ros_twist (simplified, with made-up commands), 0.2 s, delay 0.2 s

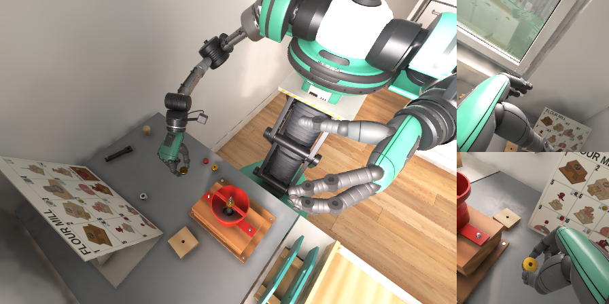R 501 -231 122, -2 32 -95, 100 8 1, 10, tips 15 30 124, 15 65 125, 6 45 62, -10 43 56, -22 42 51. L 534 79 535, 33 -88 -35, -93 -37 4, 96, tips 15 12 123, 21 -106 124, 4 -106 125, -13 -107 122, -28 -104 102. Base. Camera 733 87 775, -48 -30 -82, -59 81 5

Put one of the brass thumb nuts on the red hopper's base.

right_twist: {linear: {x: 0.017, y: 0.210, z: 0.042}, angular: {x: 0.01, y: -0.03, z: 0.63}}
right_gripper: {position: 0.000}
right_thumb: {thumb_x: 0.000, thumb_y: 0.000, thumb_z: 0.000}
right_index: {index_x: 0.000, index_y: 0.000, index_z: 0.000}
right_middle: {middle_x: 0.000, middle_y: 0.000, middle_z: 0.000}
right_ring: {ring_x: 0.000, ring_y: 0.000, ring_z: 0.000}
right_little: {little_x: 0.000, little_y: 0.000, little_z: 0.000}
left_twist: {linear: {x: 0.000, y: 0.000, z: 0.000}, angular: {x: 0.00, y: 0.00, z: 0.00}}
left_gripper: {position: 0.096}
left_thumb: {thumb_x: 0.000, thumb_y: 0.000, thumb_z: 0.000}
left_index: {index_x: 0.000, index_y: 0.000, index_z: 0.000}
left_middle: {middle_x: 0.000, middle_y: 0.000, middle_z: 0.000}
left_ring: {ring_x: 0.000, ring_y: 0.000, ring_z: 0.000}
left_little: {little_x: 0.000, little_y: 0.000, little_z: 0.000}
cmd_vel: {linear: {x: 0.000, y: 0.000}, angular: {z: 0.00}}
